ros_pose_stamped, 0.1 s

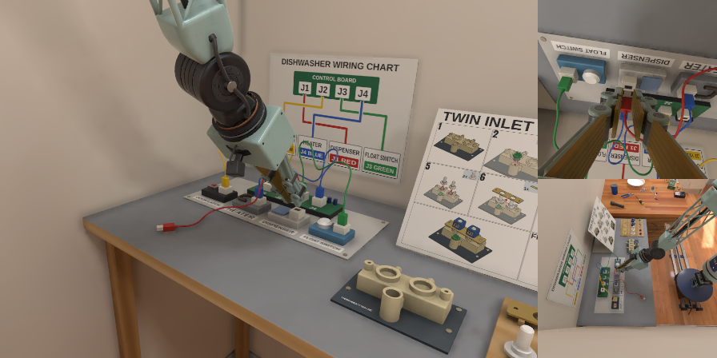R 1014 114 84, 67 -1 -75, 1 100 0, 15. Base. Camera 379 -294 379, 76 56 -33, 60 -80 3
pose: {position: {x: 1.0139, y: 0.1136, z: 0.0839}, orientation: {x: 0.005, y: 0.934, z: -0.003, w: 0.357}}
gripper: {position: 0.0155}
base: {forward: 0.0000, left: 0.0000, turn_left: 0.000}

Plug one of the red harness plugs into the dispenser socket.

pose: {position: {x: 1.0139, y: 0.1136, z: 0.0778}, orientation: {x: 0.009, y: 0.934, z: -0.005, w: 0.357}}
gripper: {position: 0.0000}
base: {forward: 0.0000, left: 0.0001, turn_left: 0.000}
